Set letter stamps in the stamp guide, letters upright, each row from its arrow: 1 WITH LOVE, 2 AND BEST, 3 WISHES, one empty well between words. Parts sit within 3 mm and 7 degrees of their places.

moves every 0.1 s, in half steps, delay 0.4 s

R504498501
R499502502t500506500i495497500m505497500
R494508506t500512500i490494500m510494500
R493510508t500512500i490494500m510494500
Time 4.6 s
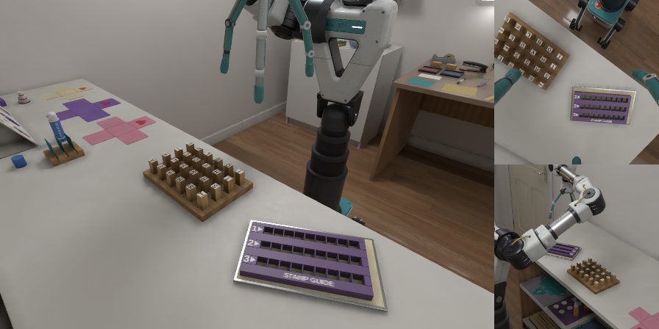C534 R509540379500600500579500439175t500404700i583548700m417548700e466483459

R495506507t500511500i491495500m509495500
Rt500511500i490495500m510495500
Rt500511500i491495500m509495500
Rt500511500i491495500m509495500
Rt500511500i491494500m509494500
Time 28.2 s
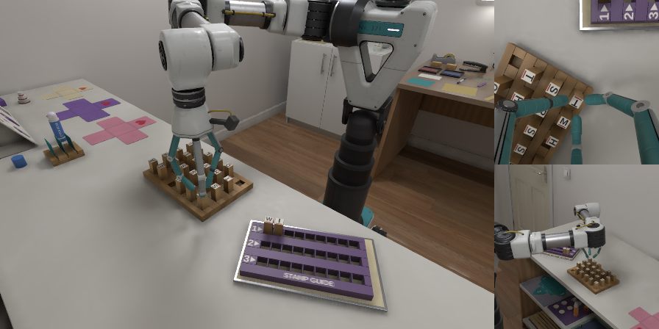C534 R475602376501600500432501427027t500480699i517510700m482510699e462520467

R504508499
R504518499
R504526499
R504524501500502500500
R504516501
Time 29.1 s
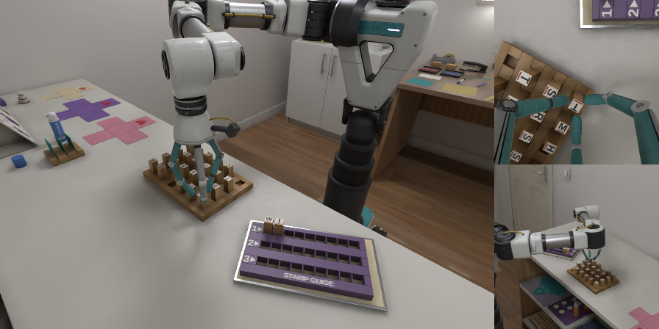C534 R475606376500600500432500427027t500480699i517510700m482510699e462522467

Rt500504500i496497500m504498500
Rt500504500i496497500
Rt500504500i495498500m504498500
Rt500504500i499500500m499500500
Rt500501500i497498499m503498499
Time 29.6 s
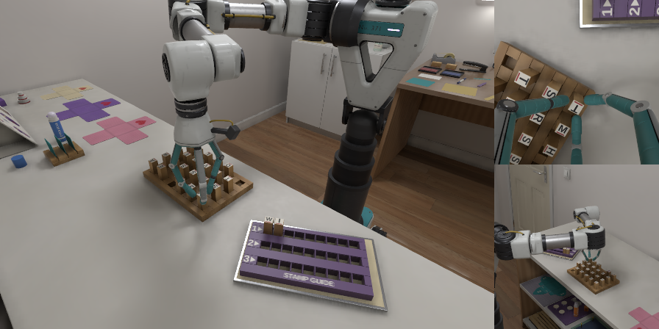C534 R475606376500600500431500427022t500483699i515508700m484509699e462522467

R502494501t500503499i494496498m506496498
R502472501t500501499m507497498
R505444498500506500500t500504499i493497498m507497498
R520418492500518500500i493498498m507498498
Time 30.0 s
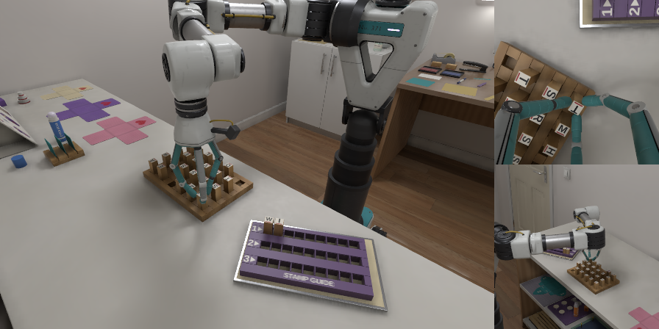C534 R475606376500600500431500427019t500486699i514508700m485509700e462522467

R542410483502534501500e512456479
R572430470502548501500t500503499e518458462
R598456458502558501500
R615482450500564500500
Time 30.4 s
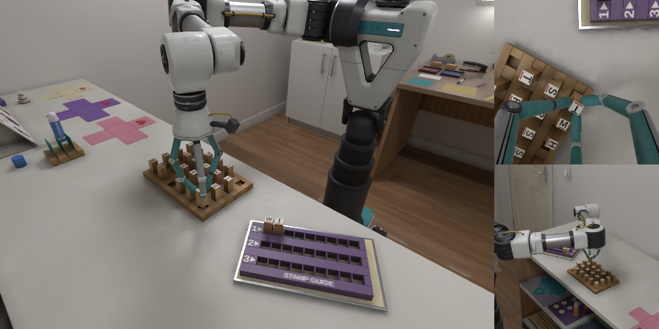C534 R475601376500600499430500429017t500486699i513506700m486508699e462521467

R619492445500568500500
R623496446498570499500e538488422
R622498448498570499500e542486424
R618502448498566499500e546486423
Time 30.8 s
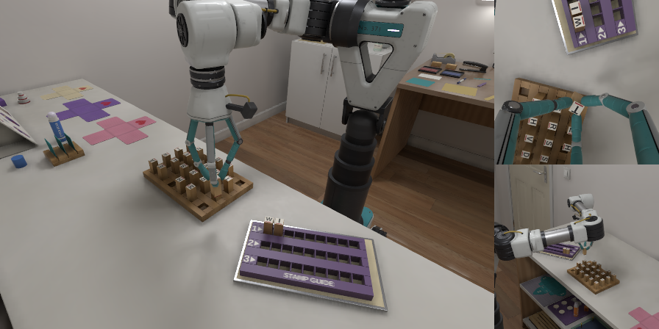C534 R489591369500600500411500454017t500487699i513507700m486508699e466513458

R611506450499562497500
R596510457499554497500
R577512468500544500500
R549510481500528500500t500502499i492499497
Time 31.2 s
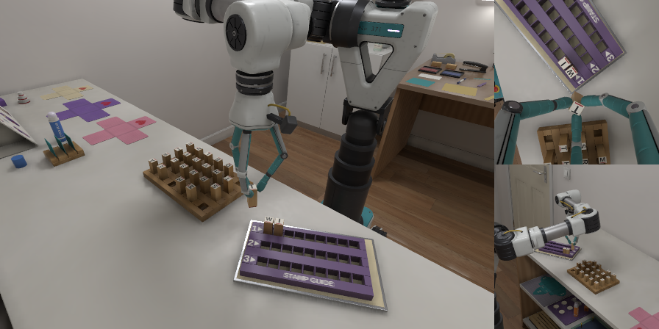C534 R509591360500600500400500492017t500487699i513507700m486508699e473511445

hold
hold
hold
hold
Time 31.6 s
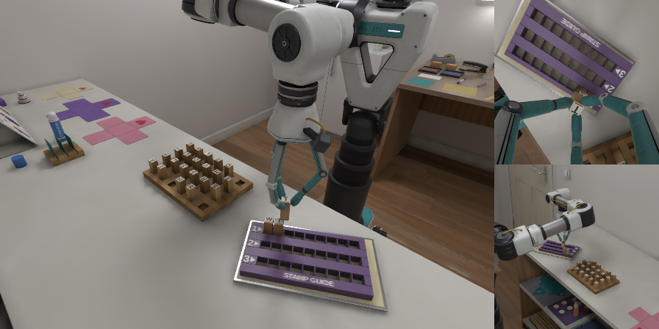C534 R522593354500600500402500519017t500487699i513507700m486508699e480510435

hold
R505508498501498503500
R508520496505496504500
R508536496
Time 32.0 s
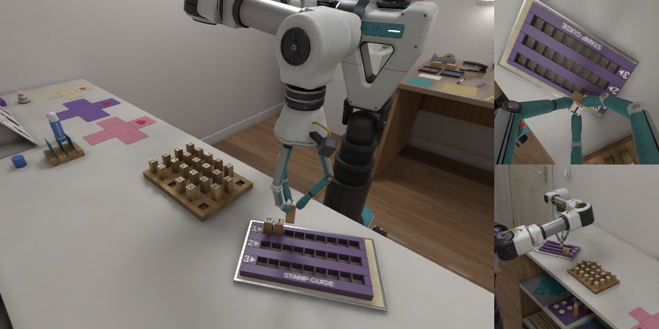C534 R523593354500600500402500521017t500487699i513507699m486508699e480511435

R505544498i493498498m507499498
R503544499
R502540501
R502536501
R502532501t500501500e502514494
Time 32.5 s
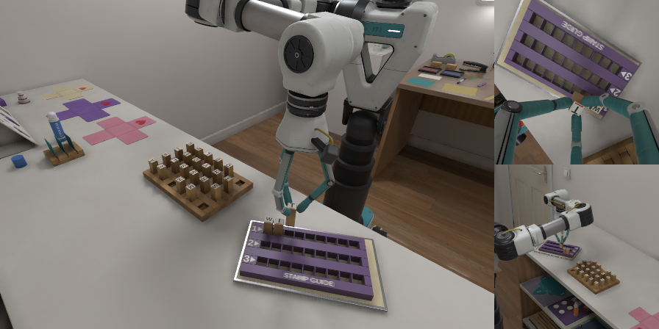C534 R524597353499600502402499520017t500487699i513507699m486508699e481513432

R504522501
hold
hold
hold
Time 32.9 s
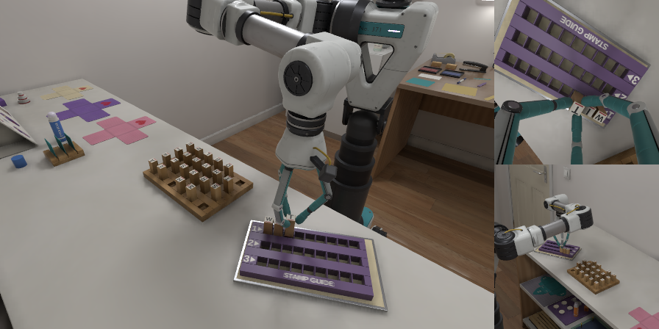C534 R523604353499600502402498520017t500487699i513507699m486509699e481517432

hold
R502498501
hold
R500498500m507498498
